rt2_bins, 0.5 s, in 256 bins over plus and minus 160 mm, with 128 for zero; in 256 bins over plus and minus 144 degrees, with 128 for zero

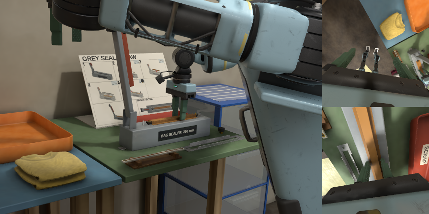R 284 -517 87, 1 1 -100, 71 -71 1, 31. L 496 20 380, 0 0 -100, 0 -100 0, 110. Base. Camera 177 868 441, 12 -97 -23, -99 -13 4

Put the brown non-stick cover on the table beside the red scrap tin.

0 128 127 140 128 128 128 226 128 128 128 128 128 128 0 128 128 128
